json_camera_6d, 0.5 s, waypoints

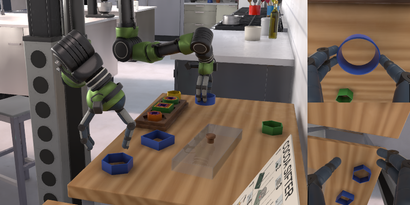R -112 97 938, 0 95 30, -100 -1 3, 68, tips 0 -43 145, 12 42 147, -12 42 147. L 204 -28 1521, 0 96 29, 40 -26 88, 74, tips 0 46 145, 12 -45 147, -12 -45 147. Base. Camera 1336, 0 -96 -29
{"right": {"position": [-0.112, 0.097, 0.938], "rotation": [-0.035, 0.301, -0.953, -0.999, -0.012, 0.032], "gripper": 0.068, "thumb": [0.000, -0.043, 0.145], "index": [0.012, 0.042, 0.147], "middle": [-0.012, 0.042, 0.147]}, "left": {"position": [0.204, -0.028, 1.521], "rotation": [-0.917, -0.110, 0.383, 0.399, -0.264, 0.878], "gripper": 0.074, "thumb": [0.000, 0.046, 0.145], "index": [0.012, -0.045, 0.147], "middle": [-0.012, -0.045, 0.147]}, "base": [0.000, 0.000, 0.000]}

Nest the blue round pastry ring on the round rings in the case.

{"right": {"position": [-0.112, 0.098, 0.937], "rotation": [-0.034, 0.300, -0.953, -0.999, -0.012, 0.032], "gripper": 0.069, "thumb": [0.000, -0.044, 0.145], "index": [0.012, 0.043, 0.146], "middle": [-0.012, 0.043, 0.147]}, "left": {"position": [0.095, -0.056, 1.626], "rotation": [-0.991, -0.037, 0.125, 0.131, -0.293, 0.947], "gripper": 0.058, "thumb": [0.000, 0.038, 0.145], "index": [0.012, -0.037, 0.147], "middle": [-0.012, -0.038, 0.147]}, "base": [0.000, 0.000, 0.000]}
